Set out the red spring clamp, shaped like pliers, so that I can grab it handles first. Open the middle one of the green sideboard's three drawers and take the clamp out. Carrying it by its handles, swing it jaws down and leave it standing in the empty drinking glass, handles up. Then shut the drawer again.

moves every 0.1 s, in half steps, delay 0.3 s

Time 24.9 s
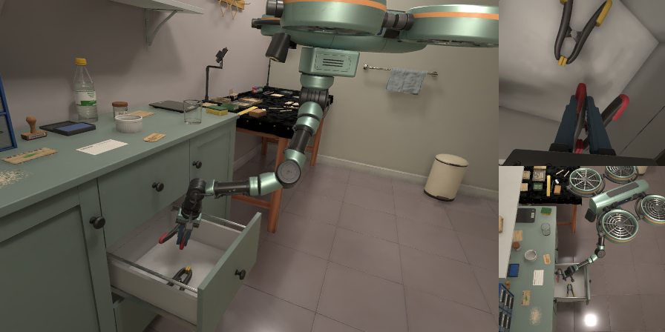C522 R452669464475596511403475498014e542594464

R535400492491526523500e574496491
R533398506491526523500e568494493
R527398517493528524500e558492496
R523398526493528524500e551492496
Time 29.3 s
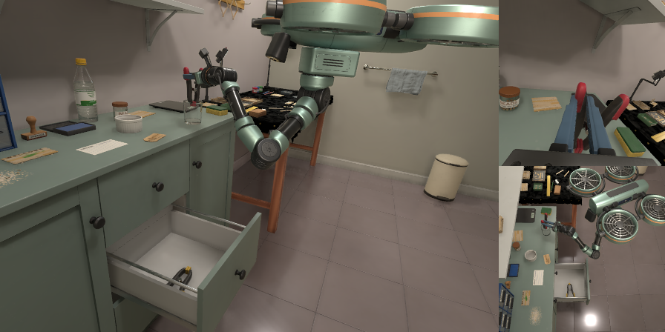C522 R438534548434511574571479567014e520578461

R500528500
R500520500
R498516499
R500514500
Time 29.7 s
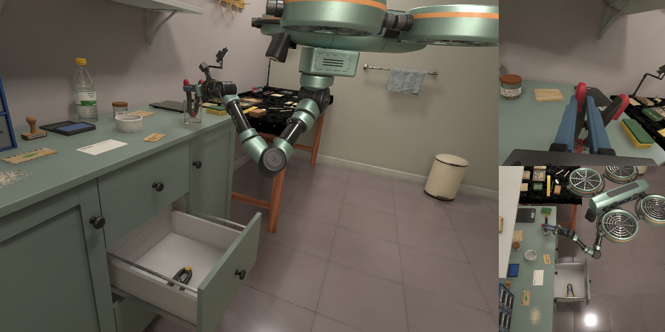C522 R438544548433512573571479568014e525585463

hold
hold
hold
R500500500500500500500
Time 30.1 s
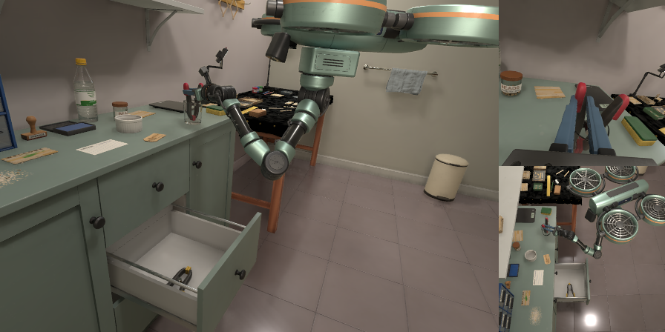C522 R438546547433511573571479568014e526586464

hold
hold
hold
R500500500500500500524
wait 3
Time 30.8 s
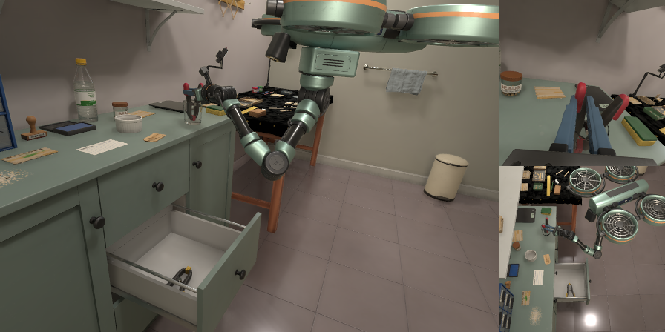C522 R438546547433511573571479568020e526586464

R503500495
R516500484498500499500
R528498470
R538492458
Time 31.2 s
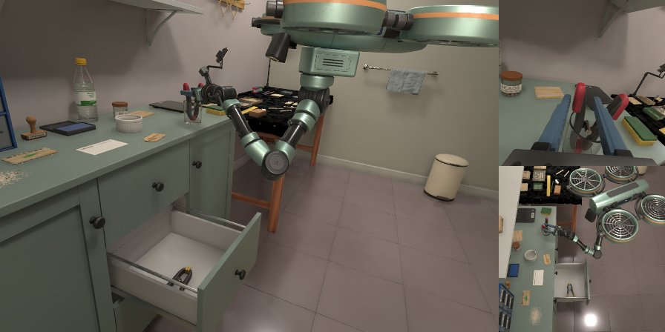C522 R439546547433511573571479568038e527586463

R546498447498496496500e549508482
R551514433492492490500e560510483
R555530424490490486500e571510486
R555544424490488483500e578516496
